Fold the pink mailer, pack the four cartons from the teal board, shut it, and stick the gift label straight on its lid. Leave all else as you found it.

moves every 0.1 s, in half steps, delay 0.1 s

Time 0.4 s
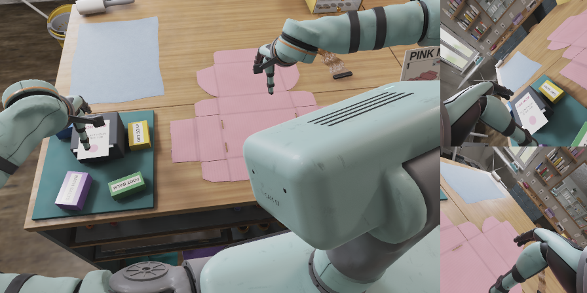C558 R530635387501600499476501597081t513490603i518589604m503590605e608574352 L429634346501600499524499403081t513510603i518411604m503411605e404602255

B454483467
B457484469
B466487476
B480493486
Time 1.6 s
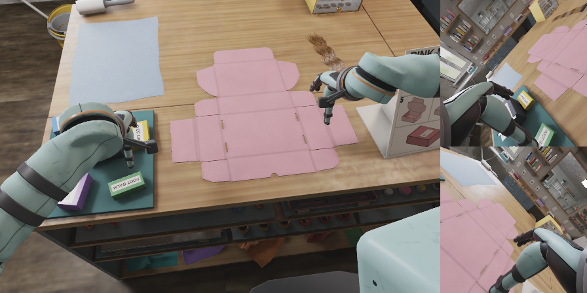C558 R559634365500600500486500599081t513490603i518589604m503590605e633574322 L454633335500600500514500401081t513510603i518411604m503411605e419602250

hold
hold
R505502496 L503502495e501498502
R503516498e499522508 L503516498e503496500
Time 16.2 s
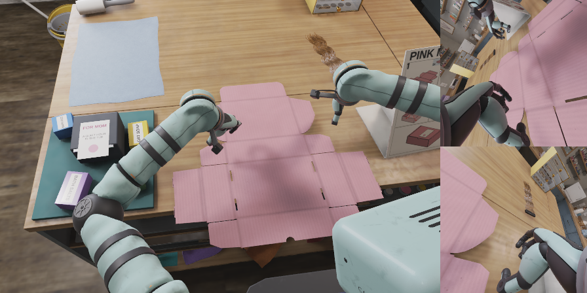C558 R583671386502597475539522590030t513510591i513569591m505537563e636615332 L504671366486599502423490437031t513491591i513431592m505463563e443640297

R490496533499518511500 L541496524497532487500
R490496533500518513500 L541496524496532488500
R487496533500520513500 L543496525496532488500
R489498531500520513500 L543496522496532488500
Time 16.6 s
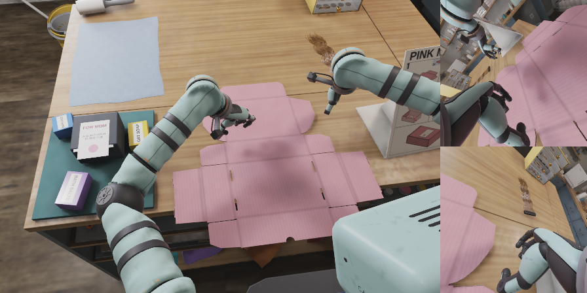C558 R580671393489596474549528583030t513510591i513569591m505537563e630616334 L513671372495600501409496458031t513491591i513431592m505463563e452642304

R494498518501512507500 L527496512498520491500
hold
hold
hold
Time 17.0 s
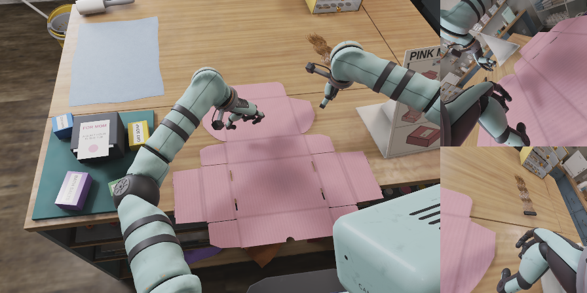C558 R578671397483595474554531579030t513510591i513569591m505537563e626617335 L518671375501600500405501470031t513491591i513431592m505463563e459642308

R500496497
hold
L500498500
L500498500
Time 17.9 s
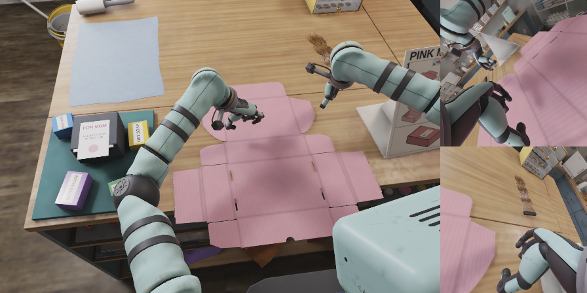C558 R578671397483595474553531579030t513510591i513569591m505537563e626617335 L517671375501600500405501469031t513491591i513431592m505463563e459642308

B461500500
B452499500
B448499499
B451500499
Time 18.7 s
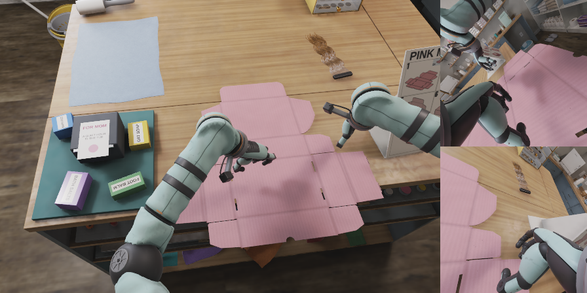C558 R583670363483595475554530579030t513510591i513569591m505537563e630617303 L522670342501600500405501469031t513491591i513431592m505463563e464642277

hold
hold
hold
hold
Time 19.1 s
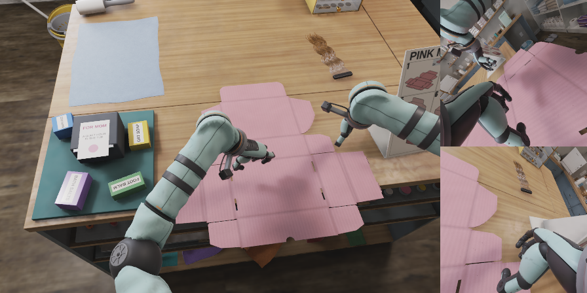C558 R583671365483595474554531579030t513510591i513569591m505537563e631617303 L522671343501600500405500469031t513491591i513431592m505463563e464642276

hold
hold
hold
hold
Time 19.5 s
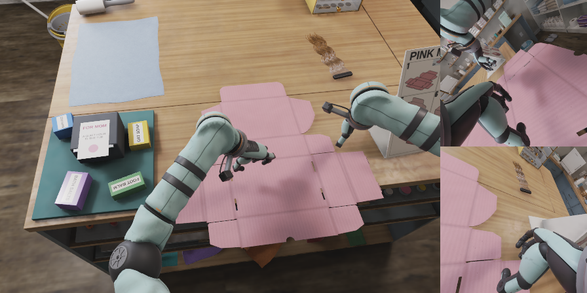C558 R583671365483595474554531579030t513510591i513569591m505537563e631617303 L522671343501600500405501469031t513491591i513431592m505463563e464642276

R500506497 L499542493
R499518496 L498586491501498502500
R499524498 L498576494
R499524498 L499544498
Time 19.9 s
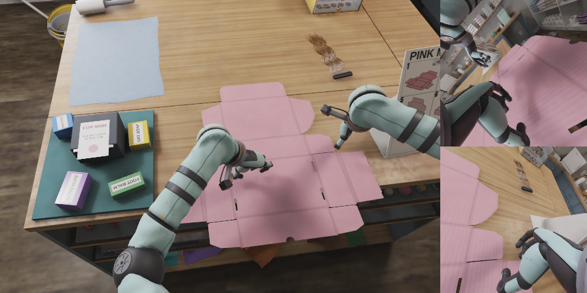C558 R583674365483595474554531579030t513510591i513569591m505537563e630618303 L522683342500600500405500469031t513491591i513431592m505463563e464647274

R499522498501498502500 L500522497
R500524497 L499516496t500499500
R499526498 Li500499500
R496528501 L500516500
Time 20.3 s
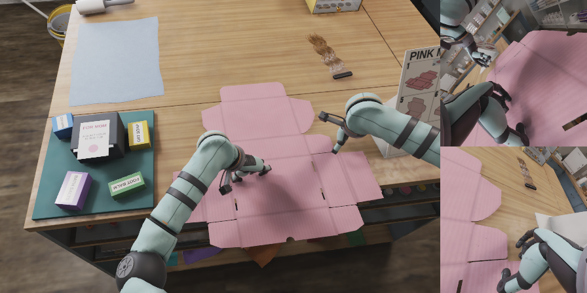C558 R583679364483595475553531579030t513510591i513569591m505537563e630622303 L522686342500600501405500468030t511490591i513431591m505463563e465650273

R496524501 Lt502500500
R497518500 Li500501500
R494508499
R492502499
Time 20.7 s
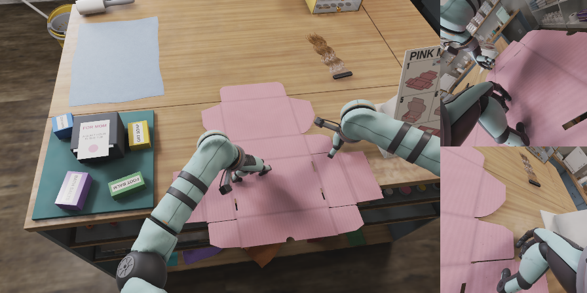C558 R582684364483595475553531579030t513510591i513569591m505537563e629625303 L522686342499600501405499469030t512490591i513431591m505463563e466650274

R487500500 Lt502500500
R486498498i500500501 Li499500501
R489498499
Lt502500500
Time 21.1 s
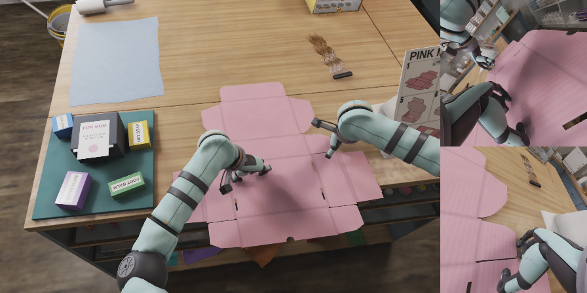C558 R580684364483595475553530579031t513510591i513571591m505537563e627625303 L522686342499600501405499469030t512490591i513431591m505463563e466649274

hold
hold
R497492502485500510500i501497501 Li499500502
R500482503472498519500i501496501 L500516497t503500500
R499474506470498523500
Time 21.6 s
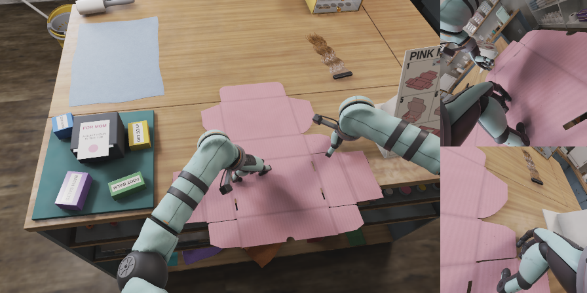C558 R580683364479592468552538576031t513510591i512571592m505537563e626625303 L522686342499600501405499469030t512490591i513432591m505463563e466650274

R498468504473500521500i501494500
R490466500483498514500i501495499
R485466497i501494499
R481468495503496500500 Li499499501
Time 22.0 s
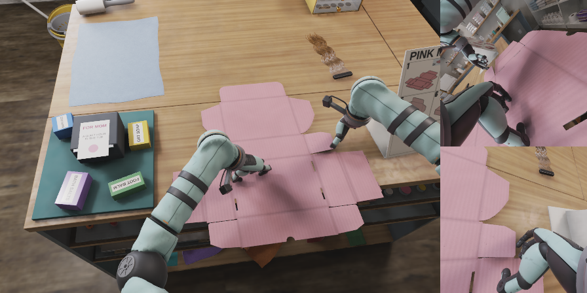C558 R580677365469583454547556569031t513510591i512571592m505537563e621624304 L522686342500600501405500469030t512491591i513432591m505463563e465650274

R479472493506492498500i501493499 Lt503499500
R477476493506490495500i501493499
R474480493506488495500
R473482491508486497500 Li499498502
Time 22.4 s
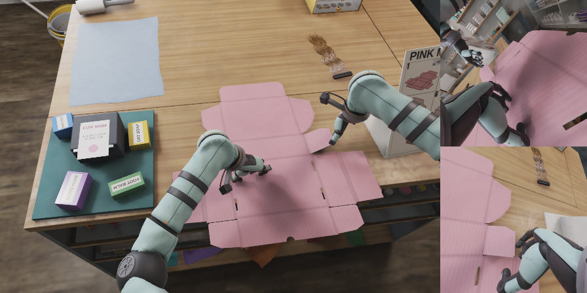C558 R577671364474586457545550574030t513510591i513568590m505537563e621620304 L522686342499600501405500469030t512490591i513432591m505463563e465650273

R471484489509484495500
R471488489511482494500
R470490491512482496500i500500502
R470494491512482496500i500501502
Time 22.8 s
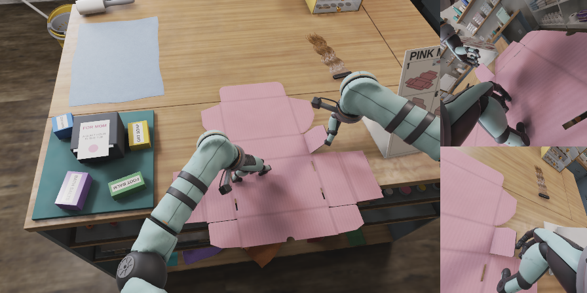C558 R572667363483591462538542583027t513510591i514564589m505537563e621618304 L522686342500600501405500469030t512490591i513431591m505463563e465650273

R469498489512482496500i500503503 Lt504500500
R467502490512484496500
R467506490513484495500i500504503
R468512492512482496500i499505503
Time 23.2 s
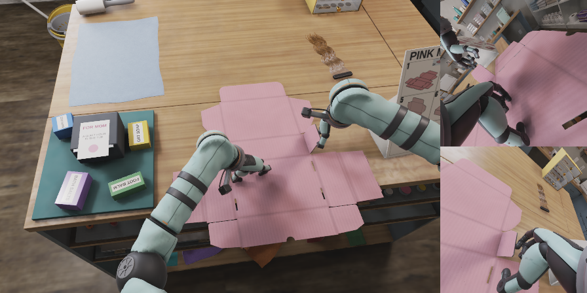C558 R566666361490595471529531591027t513510591i514564590m505537563e621617304 L522686342500600501405500469030t512490591i513431591m505463563e466650273

R471518492510482497500i499506503
R471524492510482497500i499507503
R471534492510480497500i499508503
R471548492509472498500i498509503
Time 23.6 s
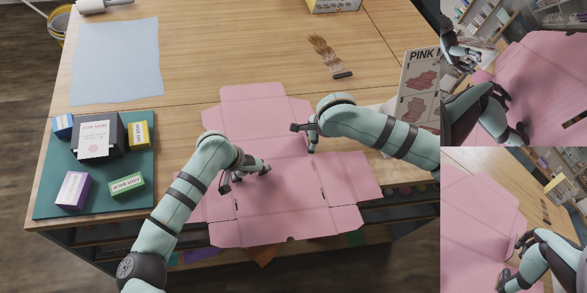C558 R559668360497598481516520597028t513510591i514566591m505537563e620619304 L522686342500600501405501469030t512489591i513431591m505463563e466650273

R467550493510466500500i499505500
R473552495508464501500i499502499 Lt504501500
R482552496503466500500i500500499
R490532497500480500500i500499499
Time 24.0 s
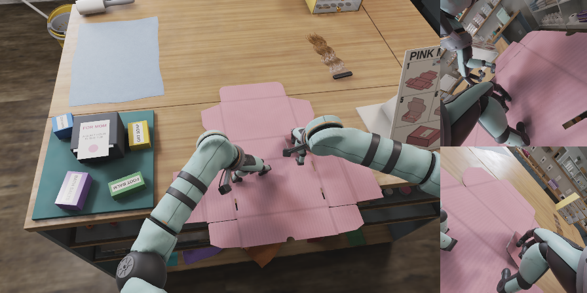C558 R553680358502599486492514599032t513510591i512573593m505537563e619626304 L522686342500600501405500469030t513490591i513431591m505463563e465650273

R499504496501492502500i500498499
R505464486510494503500i500498500
R507426474521494504500i500497500e547462499
R516428449529500505500
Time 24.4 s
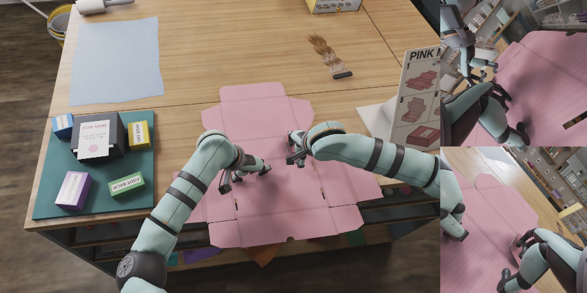C558 R553677357501600492483508598031t513510591i512571592m505537563e622628303 L522686342500600501405500469030t513490591i513431591m505463563e466650273

R523450426532506505500 Lt504501500i500499501
R523476409524506504500i500499500
R521492400514502502500
R516498404510502500500
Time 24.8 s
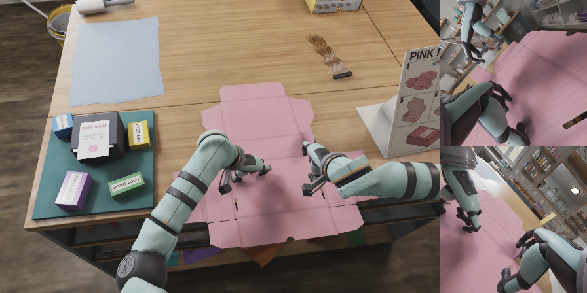C558 R557668340497599513486486598030t513510591i513569592m505537563e635622302 L522686342500600501405500469030t513490591i513431591m505463563e466650273

R515502412507502499500
R512506422506500501500
R511508430507500499500e502504499
R510512439507502499500e494506502 Li499498501
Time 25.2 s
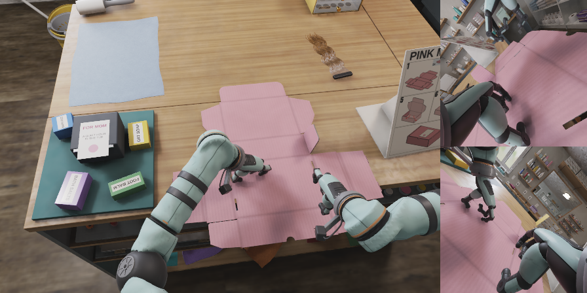C558 R560669322496598520486479597030t513510591i513569592m505537563e639623300 L522686342500600501405500469030t513490591i513431591m505463563e466650274

R507512444507502499500
R508514448507500499500
R507520451507500499500
R501542456507500499500
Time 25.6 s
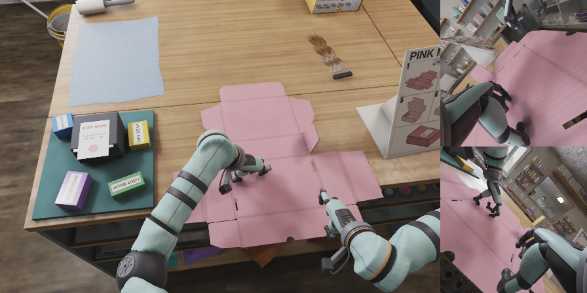C558 R563672310496596526486473595030t513510591i513569592m505537563e638626300 L522686342500600501405500469030t513490591i513431591m505463563e466650274

R495562461508500501500
R497566477e492572483
R499558498e507566477
R496534534e513528485
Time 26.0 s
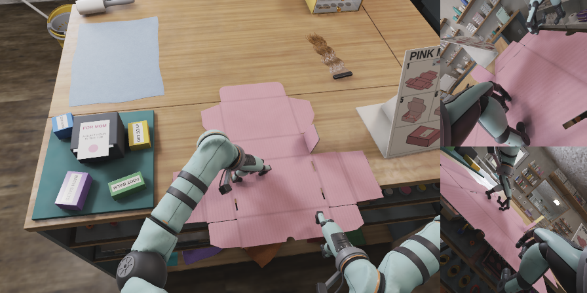C558 R562685304496595531486469594030t513510591i513569592m505537563e635639298 L522686342500600501405500469030t513490591i513431591m505463563e466650274

R493510559 Lt504502500
R496498544 Li499498502
R501498517t499500500
R501500504
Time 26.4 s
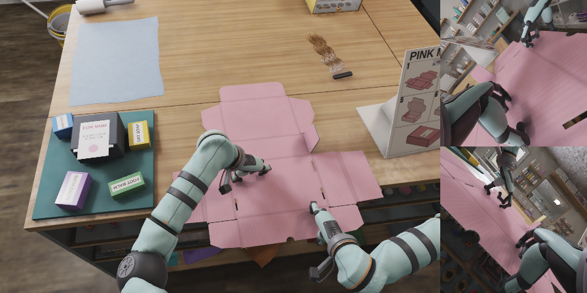C558 R561688312496595531486469594029t513510591i513568591m505537563e637641297 L522686342500600501405500469030t513490591i513431591m505463563e466649274

hold
R500496500i500502501
R500482503
R499462506t499500499
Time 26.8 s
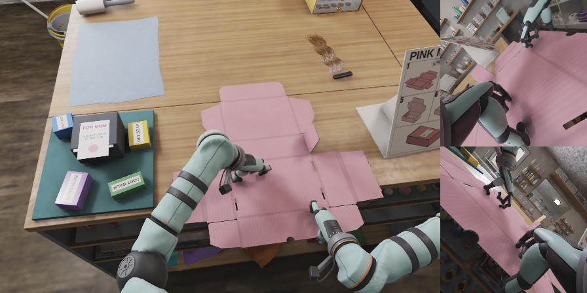C558 R561687312496595531486469594030t512510591i513569592m505537563e637641297 L522686342500600501405500469030t513490591i513432591m505463563e466650274

R499448511i500500499e500466510
R498444520e501458512
R495444532t500501499i500499500e503456510
R493448543 Lt503502500
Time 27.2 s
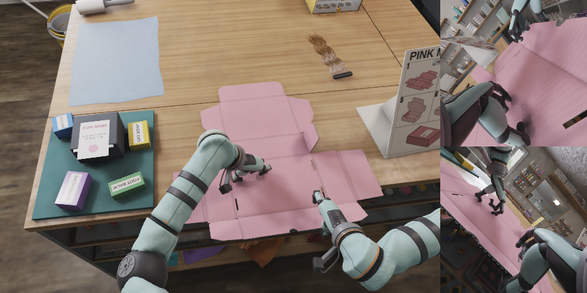C558 R561677316495595531486469594031t512509591i513569591m505537563e638635299 L522686342500600501405500469030t513490591i513432591m505463563e466650274

R493460553
R491472560t501502499
R491488560t502502499
R493502559 Lt502502500
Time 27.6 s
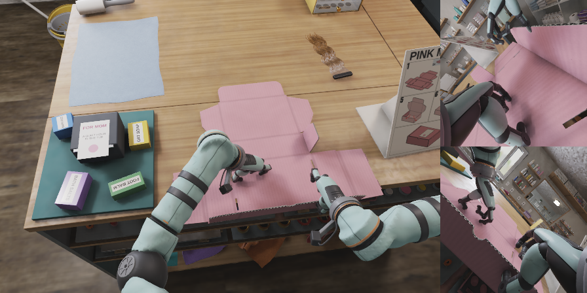C558 R559671327496595531486469594031t512509591i513569592m505537563e638628300 L522686342500600501405500469030t513490591i513431591m505463563e466650274

R495514552
R495520542e491504502
R495520529t500502499
R498514517t500502499
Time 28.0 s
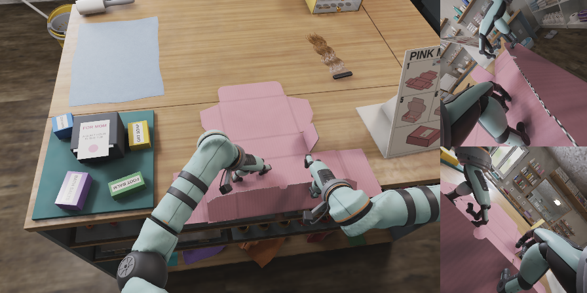C558 R557674337496595530486469594030t513510591i513569592m505537563e637628300 L522686342500600501405500468030t513490591i513431591m505463563e466650274

R500510510 Li499497501
R501504504
R502476483492502499500
R506448459486500498500
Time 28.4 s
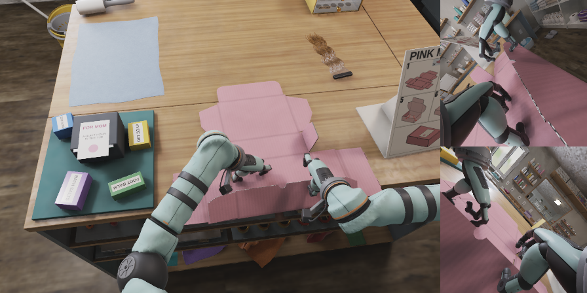C558 R557674338496596529486470595029t513511590i513569592m505537563e637628300 L522686342500600501405500468030t512490591i513431591m505463563e466650274

R516446449488492497500
R530458454490484497500t500499500 Li499498502
R541472465492480499500
R553482477493478498500e571472465
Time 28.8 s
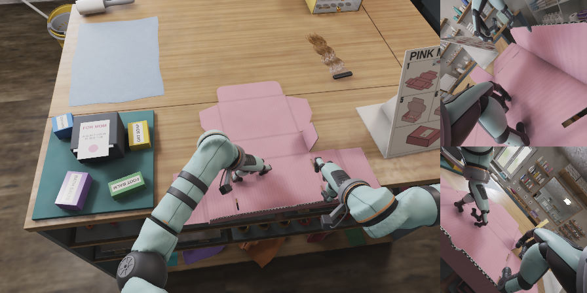C558 R562664328495598521478478595028t513512590i513569592m505537563e643621299 L522686342500600501405500469030t512490591i513431591m505463563e466650274

R557492491493476498500
R558498503493476498500t499499500 Lt503502500
R561502510494476499500
R566506517496476498500
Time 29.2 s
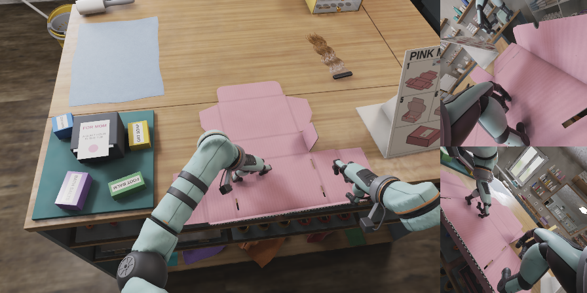C558 R575662327493598516461483591029t513511591i513569592m505537563e659616290 L522686342500600501405500469030t512490591i513431591m505463563e466650274

R569512527496476498500
R569516533496478498500
R543510522497486500500 Lt504502500
hold
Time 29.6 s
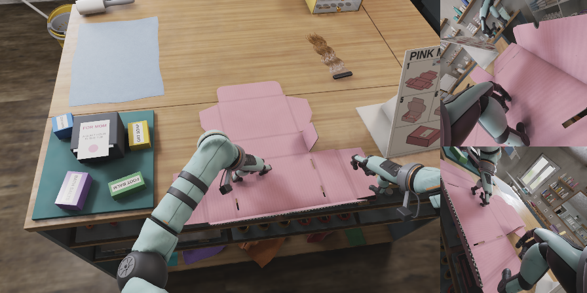C558 R589665333492599512447486583030t512510591i513569592m505537563e671613279 L522686342500600501405500469030t512490591i513431591m505463563e466650274

Li500498501
R497498500
R499504496
R509532475499498498500
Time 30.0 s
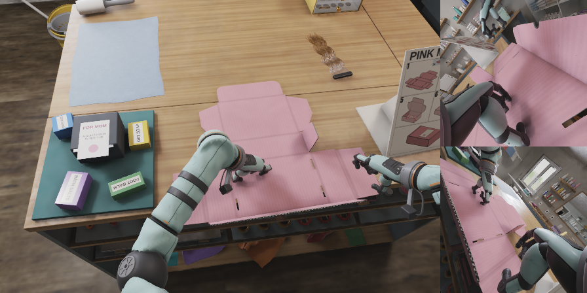C558 R590666334492599512446486583030t512510591i513569592m505537563e672613278 L522686342500600501405500469030t513490591i513431591m505463563e466650274

R517560456499496498500
R515564460500496500500
R500552474500496500500
R467538487
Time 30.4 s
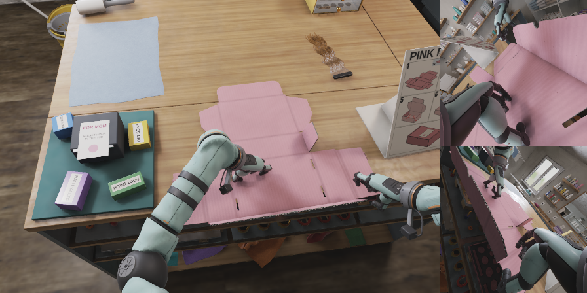C558 R593678326492599511444486582030t512510591i513569592m505537563e675617274 L522686342500600501405500469030t513490591i513431591m505463563e466650274

R440526501499498498500e462538545 Li499498502
R451508525499496498500e460520544
R475494545500492500500e475498530
R486490544501488502500
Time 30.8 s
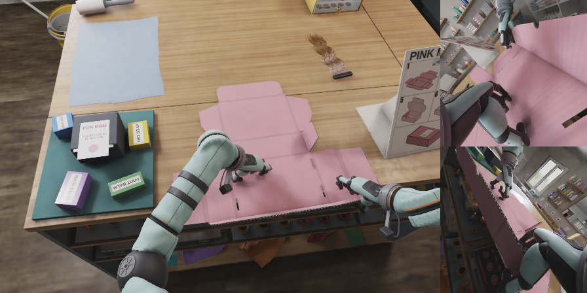C558 R584682329492599510441487580030t512510591i513569592m505537563e669624280 L522686342500600501405500469030t513490591i513431591m505463563e466649274

R489492534500484500500
R485494527500480500500
R484494522502480499500t501500500
R483496521502480499500
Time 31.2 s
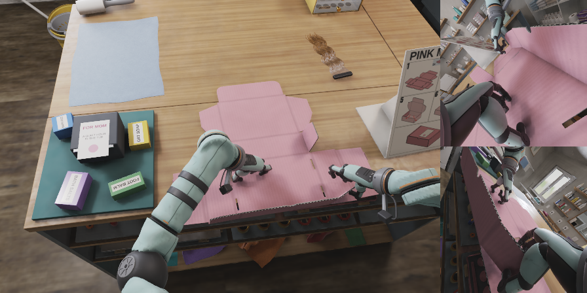C558 R581681336491599509431487571030t513510591i513569592m505537563e666622284 L522686342500600501405500469030t513490591i513431591m505463563e466650274

R478498520500480500500
R474498518501482502500
R474498515501482502500t499500500
R471498512500480500500
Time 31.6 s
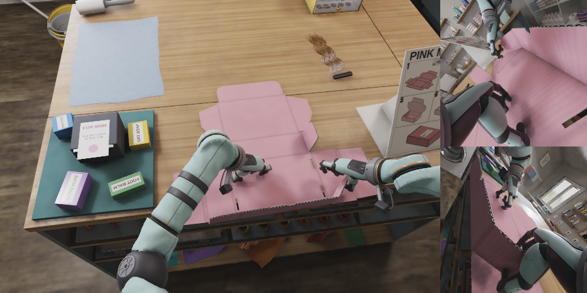C558 R576680340489599509422486561030t514510591i513569592m505537563e661620288 L522686342500600501405500469030t513490591i513431591m505463563e466650274

R470500511500480500500
R469500506500480500500
R468498502500480500500
R468498497500482500500
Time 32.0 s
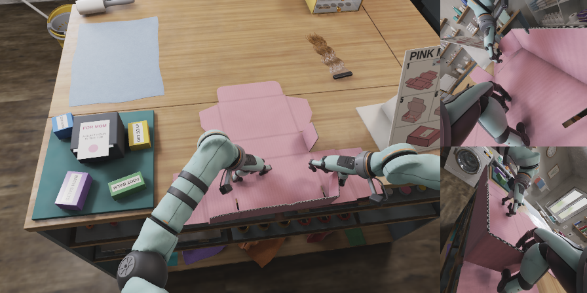C558 R569680341488599507413486548030t513510591i513569592m505537563e656620292 L522686342500600501405500469030t513490591i513431591m505463563e466650274

R467500493500482500500
R468500492500480500500 Lt503501501
R467498490500480500500
R467500487500482500500
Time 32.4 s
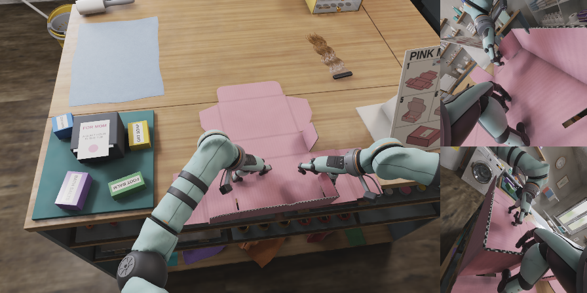C558 R562680340487599505407487534031t512510591i513569592m505537563e651622295 L522686342500600501405500469030t513490591i513431591m505463563e466650274

R469500483500482500500
R471500479500480500500t501501500 Lt502501500
R473498478500480500500
R477500477500482500500
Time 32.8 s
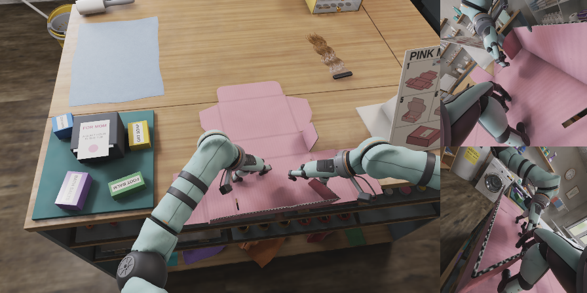C558 R556680336487599503403487520030t512510591i513569592m505537563e647625297 L522686342500600501405500469030t512490591i513431591m505463563e466650274

R479500473500482500500
R481498469500480500500
R484498467500480500500
R485500458498476501500 Li500499501
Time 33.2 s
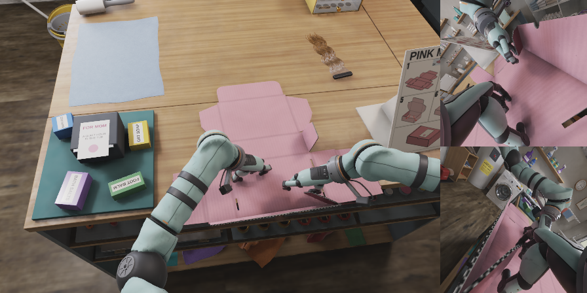C558 R552680329487599501401487505030t512510591i513569592m505537563e645627298 L522686342500600501405500469030t512490591i513431591m505463563e465650274

R489500453498472501500
R494498469500482500500
R499496493
R504486525500504500500e494490505
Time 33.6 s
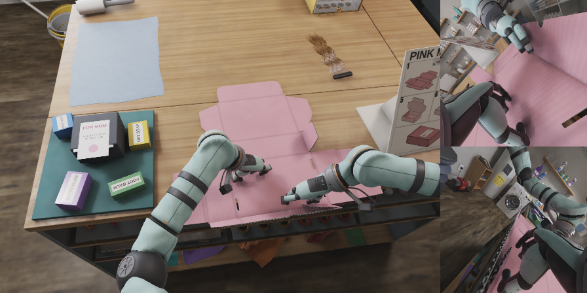C558 R550680322487599499401487490030t512510591i513569592m505537563e644629297 L522686342500600501405500469030t512490591i513431591m505463563e466650274

R511470550499508498500e491482507
R522448557499508496500e494470505
R532432557499508493500e497458505
R530422558501506489500
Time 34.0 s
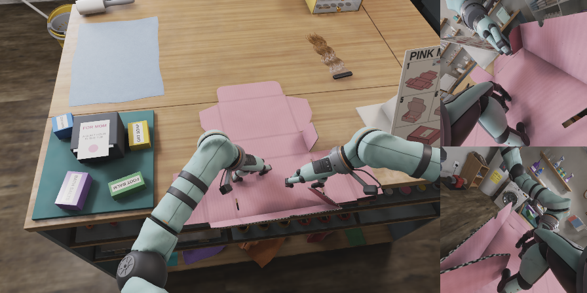C558 R554672332489599499401489495030t513510591i513569592m505537563e643625298 L522686342500600501405500469030t512490591i513431591m505463563e466650274

R523428556500504487500
R513454536 Lt503502501
hold
hold
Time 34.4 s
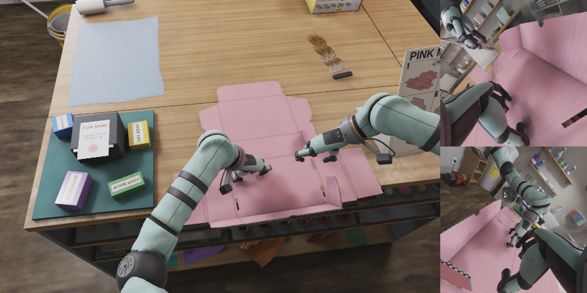C558 R558660342495600500400495498030t513510591i513569592m505537563e640616300 L522686342500600501405500469030t512490591i513431591m505463563e466650274

R500498500
R500498500 Lt502502501
hold
L498512497t501501501
R498500507502500499500 L499488498499496498500i500499502
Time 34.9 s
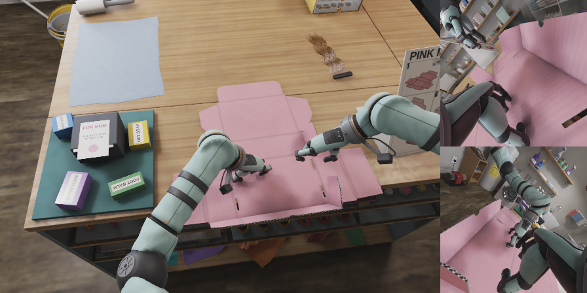C558 R558660342495600500400495498030t513510591i513569592m505537563e640616300 L522686342500600501405500469030t512490591i513431591m505463563e466650274

R496502511500502497500 L500462500500492500500
R496500511500502497500 L500456503500484500500i500501500
R496500508 L496470501498474501500t499499499i500501499
R496502508500500497500 L490482500497470502500
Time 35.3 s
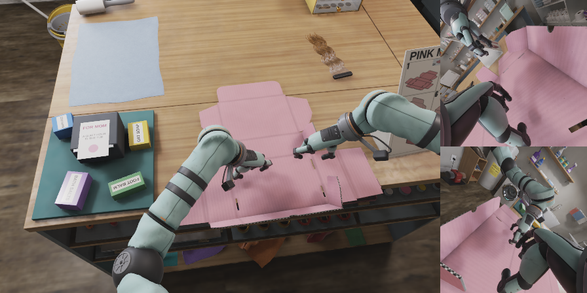C558 R557661344496600500400496499030t513510591i513569592m505537563e639616301 L522681343499600500407499462032t513491592i513430593m505463563e464647274

R497504510 L487488500497470502500
R497504510500502497500 L483490501497468502500i500500499
R496506508 L480490500497466502500
R496506508502500499500 L476490498497466502500
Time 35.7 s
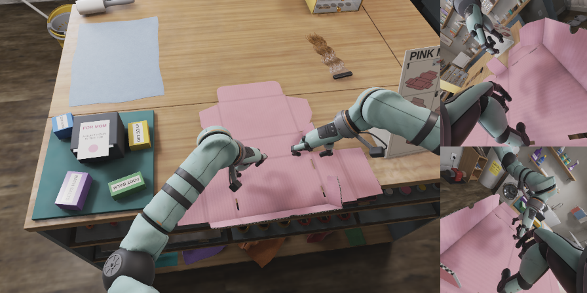C558 R557662347498600500400498499030t513510591i513569592m505537563e636616302 L519678343498600497419496441030t512490591i513431592m505463563e460645273

R498506507502500499500 L474492500497466505500
R498506504 L473492501497464505500
R498506501500502497500 L473492498497464502500
R498508501 L472494499497464502500
